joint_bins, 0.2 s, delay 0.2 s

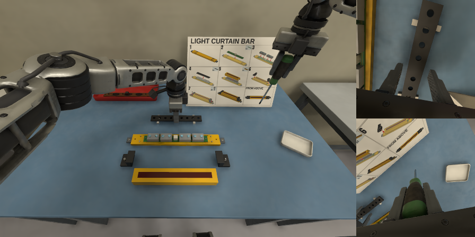R joints 104 50 -98 70 -82 96 -132, 526 -361 227, 0 0 -100, -48 -88 0, 29. L joints 86 0 -108 54 97 -72 -38, 523 -12 32, 0 -1 -100, 100 -5 0, 49. Torso joints 460. Base. Head -2 49. Camera 118 -3 471, 66 -3 -75, -4 -100 0

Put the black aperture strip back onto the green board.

128 128 128 128 128 128 128 45 126 128 128 127 127 130 127 114 128 128 128 128 128 128
